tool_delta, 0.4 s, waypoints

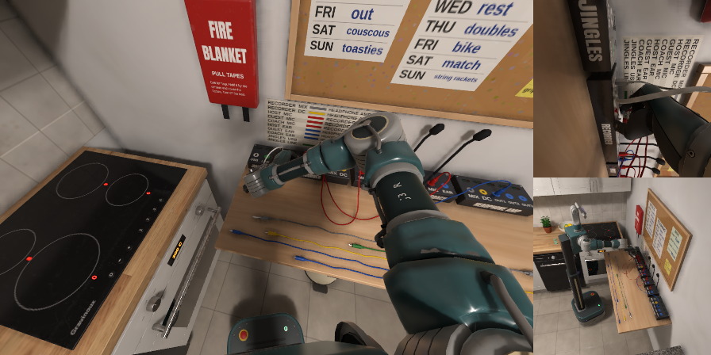R 112 557 488, 79 57 21, -6 -27 96, 3, tips 16 34 124, 16 60 125, 7 43 68, -10 41 60, -22 41 55. Base. Head -7 52. Camera 1537, 0 79 62, 100 0 0

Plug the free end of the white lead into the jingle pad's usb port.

R481498469504515505497t499505499i500495499m500500497r500500498l500501497 B500500501
